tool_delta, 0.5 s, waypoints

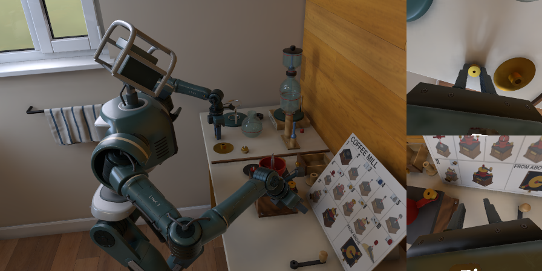R 263 819 933, 58 77 28, 46 -1 -89, 43. L 16 916 1588, 0 100 0, 23 0 -97, 26. Base. Camera 933, -3 50 87, 100 6 0

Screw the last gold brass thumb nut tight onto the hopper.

R501500500 L501516465500500501491 B500501500
